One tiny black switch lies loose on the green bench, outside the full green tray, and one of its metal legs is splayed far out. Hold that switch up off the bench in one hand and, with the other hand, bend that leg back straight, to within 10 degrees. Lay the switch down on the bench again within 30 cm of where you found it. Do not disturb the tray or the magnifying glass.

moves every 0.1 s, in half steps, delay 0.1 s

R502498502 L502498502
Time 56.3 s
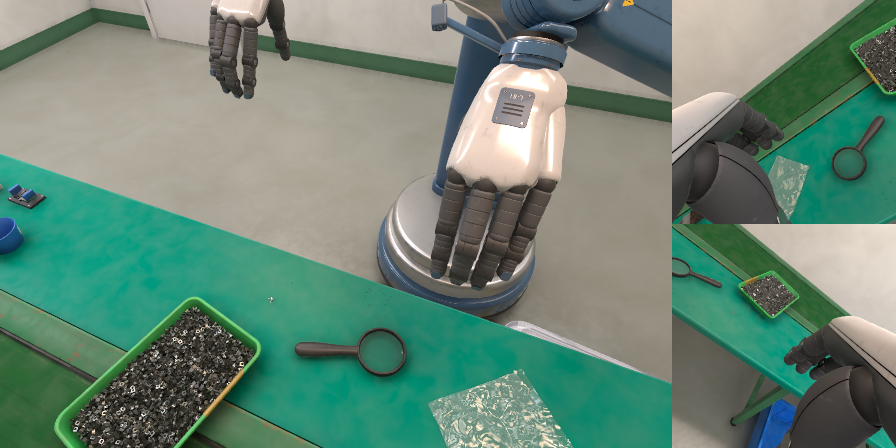C548 R460597447500600499461499408136t521485675i530648677m506649678r482650673l460647646e455577578 L537598343500600500539500592136t521516675i530351677m506351678r482350673l460353646e657575366

Ri499500500m500498500
Ri497500500m500473498r500485502l500497502
Ri494500500m501437479r501441491l502469509
Ri493500499m502424446r502417458l509424494
Rm503448440r503433425l510416454
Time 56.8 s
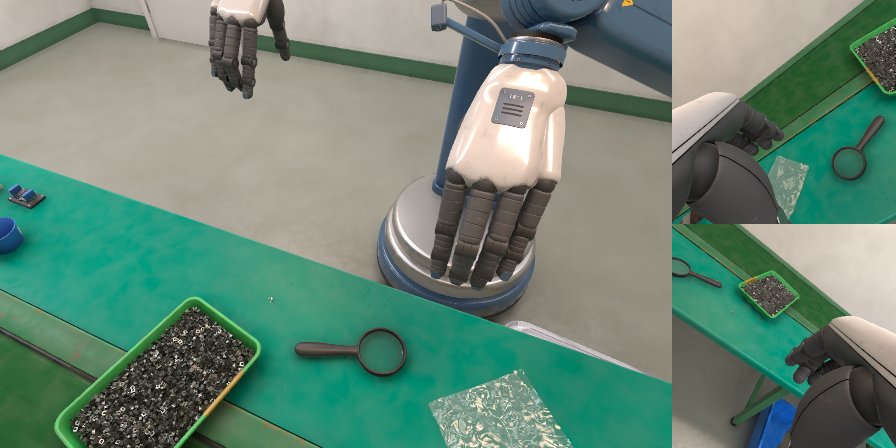C548 R460597447500600499461500408125t521485675i526648677m506614673r482623674l461636651e455577578 L537598343500600500539500592136t521516675i530351677m506351678r482350673l460353646e657575366

Rm502480459r502472437l506449436
Rm501496485r501496469l501488453
Rm500499491r501500493l500501482
Rr501500497l500502494
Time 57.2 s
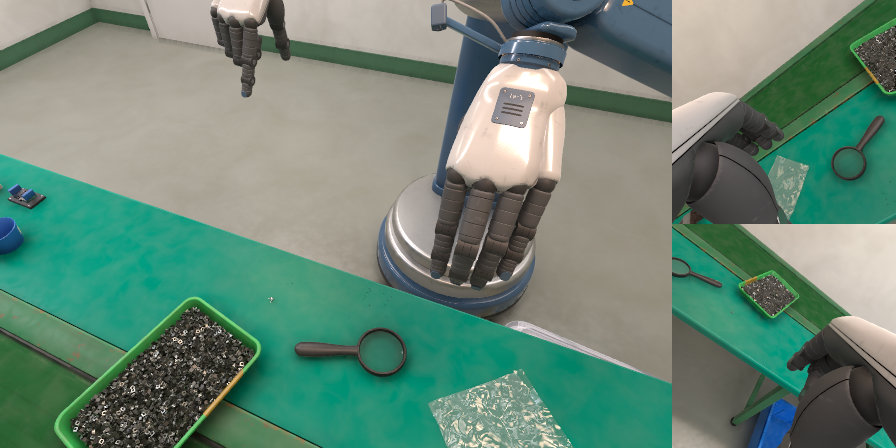C548 R460597447500600499461499408097t521484675i522643678m509562612r485557597l469554593e455577578 L537598343500600500540500592136t521516675i530351677m506351678r482350673l460353646e657575366

Rr500500498l501501496 Li499500500m500502500
Rl501500497 Li497500500m500528498r500515502l500503502
Rl501500498 Li495500500m500562479r500559491l502532509
Li494500499m502575446r502583458l508576494
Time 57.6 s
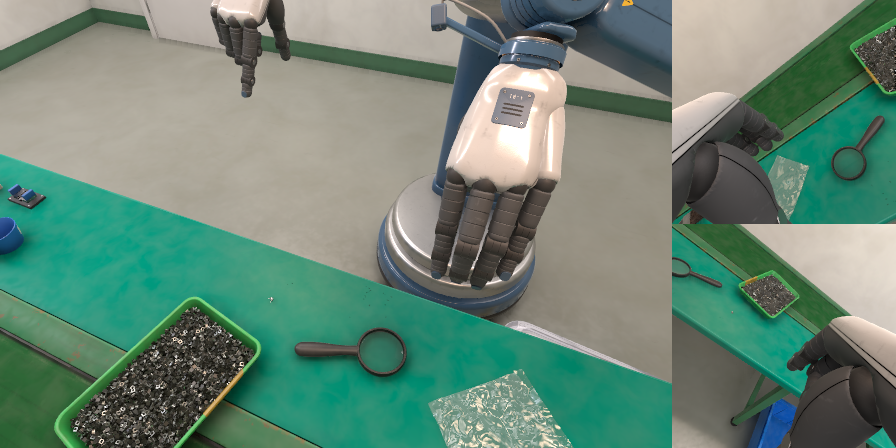C548 R460597447500600499461500408097t521484675i522643678m509562606r486557594l470555586e455577578 L537598343500600500539500592136t521516675i529352677m506360678r482354673l460354646e657575366

Li495500500m503552440r504567425l510584454
Lm502521460r503530441l506548435
Lm501505485r501505473l501511454
Lm501501491l500499480
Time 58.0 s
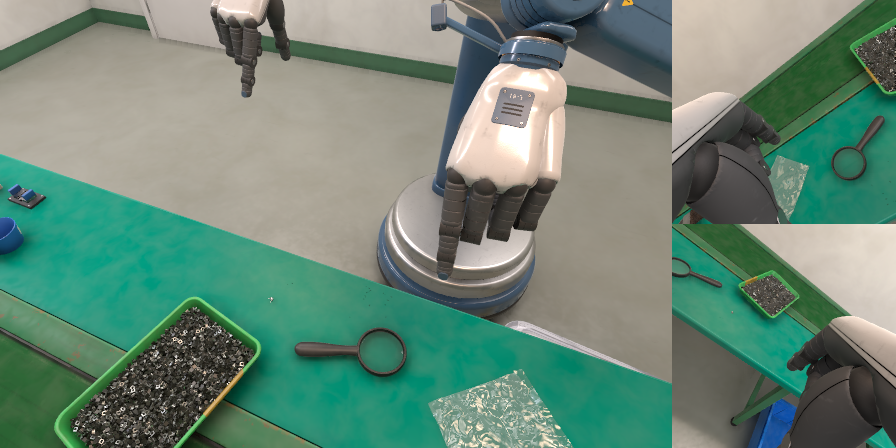C548 R460597447500600499461500408097t521484675i522643678m509562606r486557594l470555585e455577578 L537598343500600500539500592099t521516675i522353677m508438615r486444604l470446606e657575366

Lr500499493l501500493
R504498499t500501500i499500500 Lt500499500i500508502r500499494l501500496
R504504487500504500500t500504501i500497500 L506500499501502504500t500496501i500512502
R506512473500510500500t500507501i500494500 L508502497502504510500t500493501i500513501
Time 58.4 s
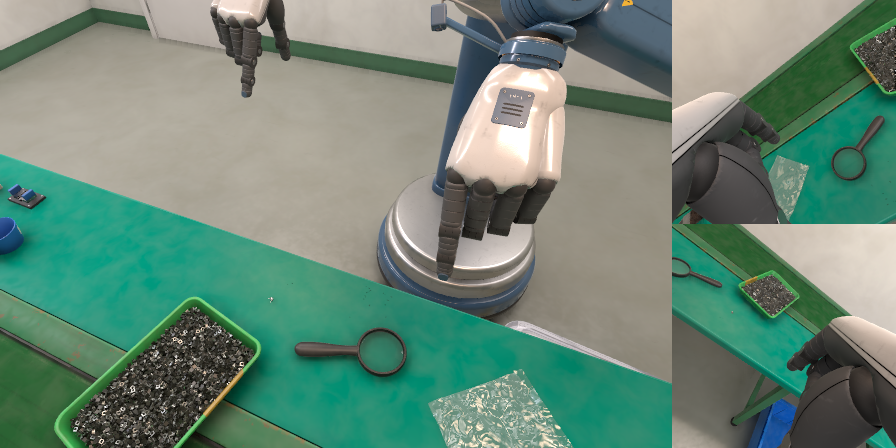C548 R460597447500600499461500408096t521485675i521643678m509562606r486557594l470555585e455577578 L537598343500600500539500592098t522515675i522354677m509439606r486443595l470445585e657575366

R505518457500514502500t500510501i500492500 L509504494504504514500t500490501i500511500
R508522448500518502500t500511501i500491500 L511506492504506515500t499489500i499510500
R508524446498518500500t500510500i500490500 L511508492504506515500t499490500i499510500
R507520452498516500500t500510500i500490500e453452445 L510508496504506514500t500490500i500510500
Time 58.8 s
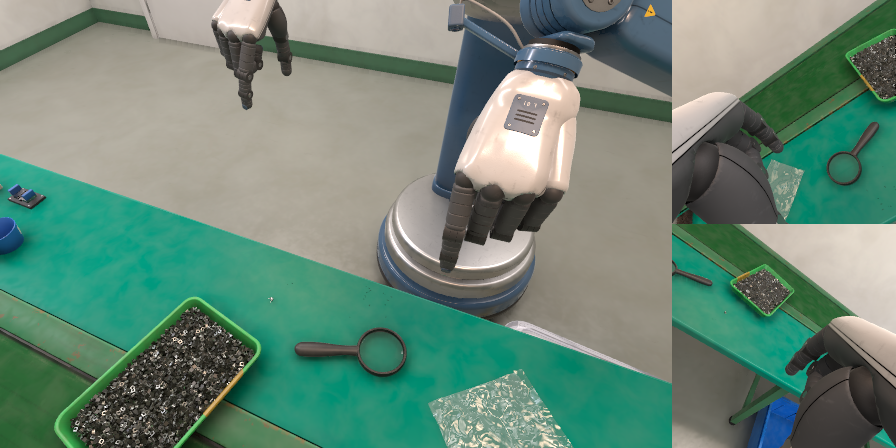C548 R460601439500600500453500412080t522496677i521633678m509562606r486557594l470555585e447571570 L538599342492600502543501590078t522504677i522371678m509439606r486443594l470444585e663578367

R506516461498514502500t500510500i500490500e461464447 L508504497502504514500t500490500i500510500
R505516465498514502500t500510500i500490500e483512446 L506502497502504514500t500489500i500510498
R506518463498514500500t500511500i500489498e509572440 L508504497504504512500t500489500i500510492
R507520456498514498500t500510500i500489492e521592430 L508506497504504512500t500490500i500510486
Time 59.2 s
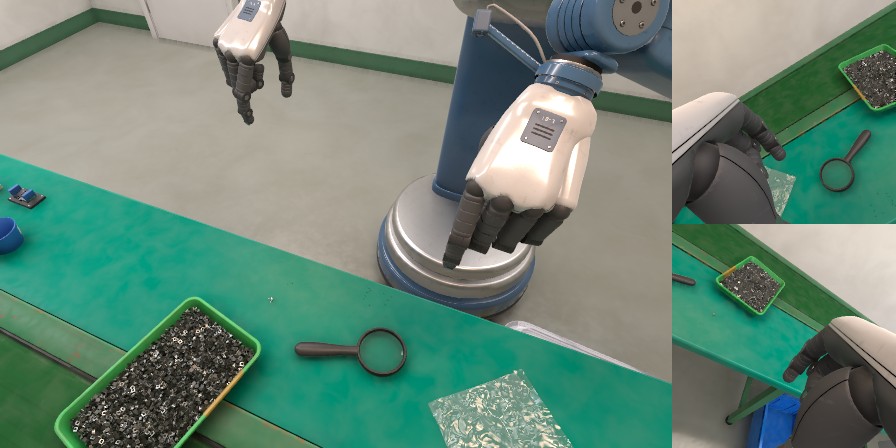C548 R461606430499600501443500418060t522509677i522619678m509562606r486557594l470555585e440566559 L538600341483598505546503589058t521491677i521385677m509439606r486443594l470444585e670581369

R510526446498518500500t500509497i500490486 L509508494504506515500t501490496i502509483
R510528438498520502500t500509492i502491483 L511508490505506519500t500490489i502509487
R511532427500522502500t500510483i502492487 L513512490505508521500t501490482i502509494
R511538417500526502500t501507485i502492493 L513512490506510525500t500494486i501508498
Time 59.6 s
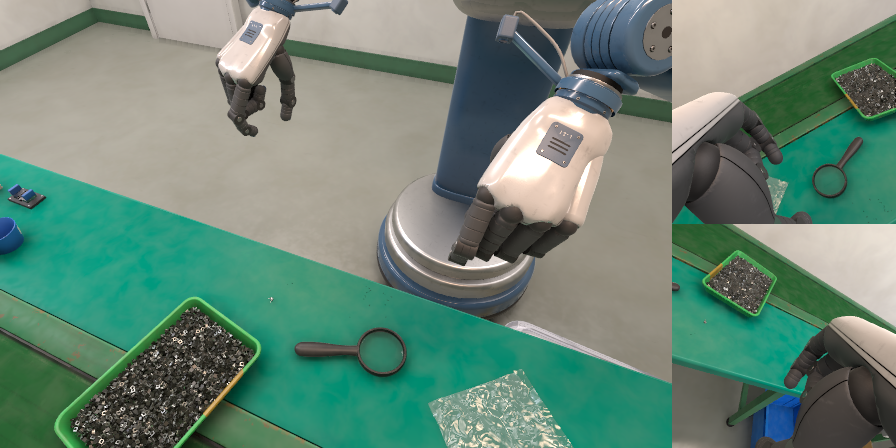C548 R462611420500600500434500425041t522521675i522605666m509562606r486557594l470555585e444584543 L539602340475597508549505587039t522478674i523398660m509439606r486443594l470444585e677584372

R514542409499528504500t500503492i501491498 L514514488506510527500t501494490i500503500
R515542406497528507500t501504494i501490500 L514514488506508527500t501493495i500503500
R514540409497528507500t501507495i501490500 L515516490506508527500t502491497
R512542409497528507500t501509496i500495500 L515514490508510527500t500502502m500500499r500500499
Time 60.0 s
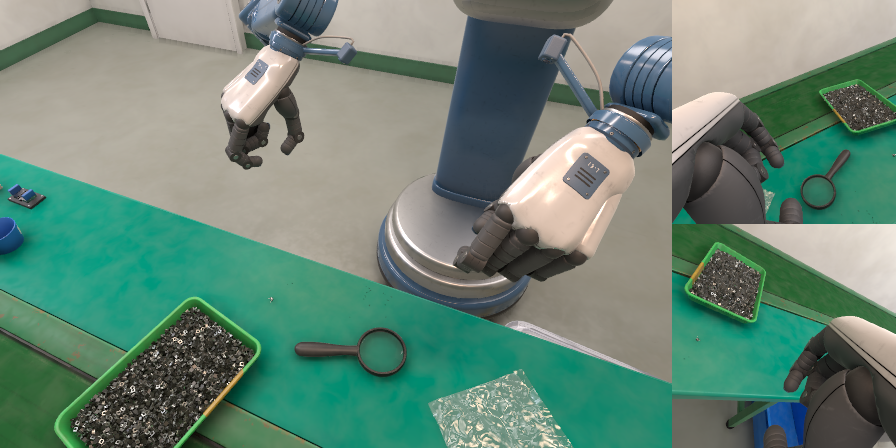C548 R464619402500600500421500438027t523530659i524594656m509561606r486557594l470555585e453599518 L540604338461591515553510584024t523468657i524406657m509439606r486443594l470444585e687589378

R512542409497526507500t501509499i500496500 L512516488508510527500t500497498i501506498m500500496r500499496l500500497
R512540409497526507500t501508500i500498500e550526397 L512516486507510529500t500497499i500501500m500499500r500500499l501500500
R512542409495526509500t500509500e551518401 L513518490507510529500t501496498i500501500
R512544409495526509500t500500499i501496498m500501499r500500499l500500499 L512516488506508527500t501498501i500497501r500500502l500500502
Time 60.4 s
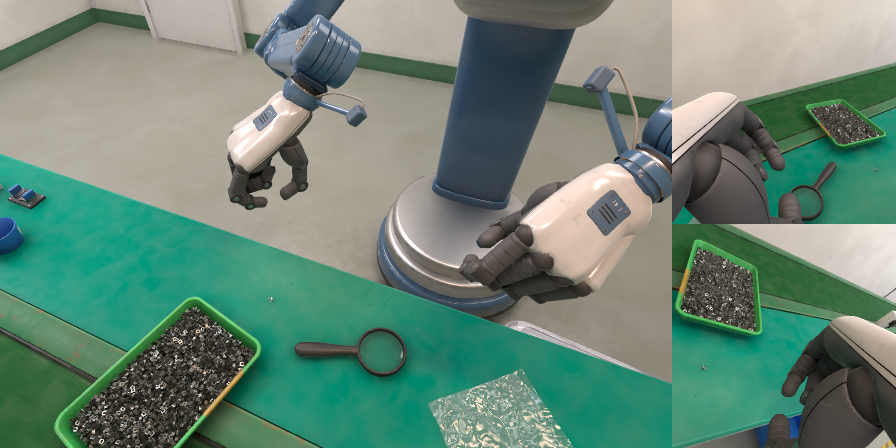C548 R466629380496600500410496457011t524542655i525587657m509561605r486557594l470555585e464607496 L542608335444580524558516580016t524462654i525410656m509439603r486443592l470444583e695593383

R511552415495524507500t500498500i500499500m500501500r500500499l501500500e571524414 L510516488508508527500
R510560421495522507500t501500500r500501500l501500500e573522424 L511516490508510527500t500499500
R507568442495516507500t501501500i500499500m500500501r500500501 L511516490508508525500
R503572467497510505500t501506498i501495497m500500498r500500498l500500498 L508514489506506523500
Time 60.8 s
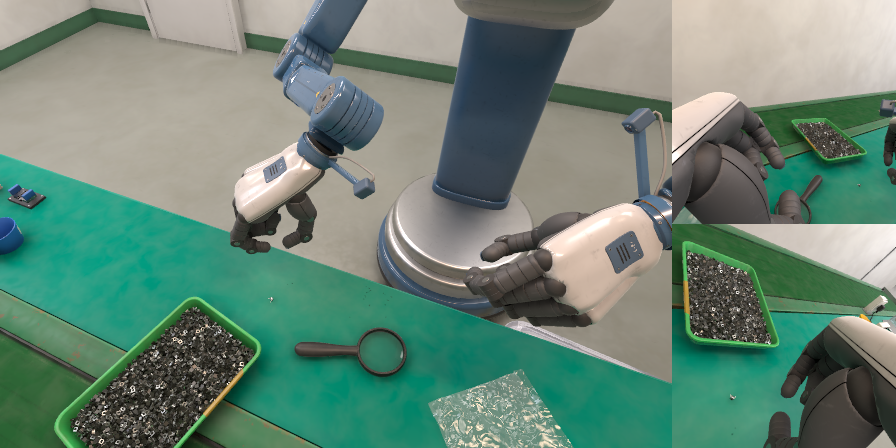C548 R468640361492600499404492474009t524543655i525585657m509562605r486557593l470556585e477611478 L543611333433566533560523577016t524460655i525408657m509438605r486443594l469444585e700595387

R498566490t500503500i500500499m500500501r500500501l499500500 L505512493505506517500
R498550500i499502501m500500501r500500501l500500501 L502504498502504514500e485520510
R499528504r500500501 L500502502501502508500
Rl501500500
